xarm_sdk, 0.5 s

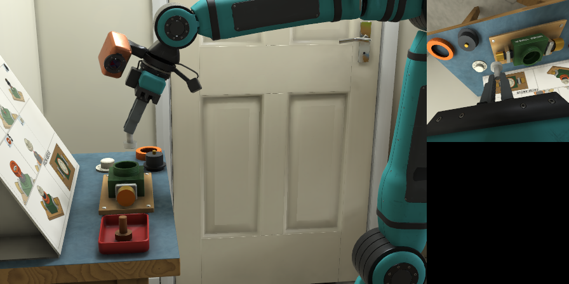R 616 168 995, 41 12 -90, -30 95 -1, 11. Camera 245 1360 1344, 16 -94 -30, -99 -16 0
arm.set_servo_cartesian([615.9, 167.9, 995.0, -179.5, 25.5, -162.3])
arm.set_gripper_position(88)

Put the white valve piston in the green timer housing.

arm.set_servo_cartesian([599.2, 254.8, 996.9, -180.0, 25.7, -154.8])
arm.set_gripper_position(3)
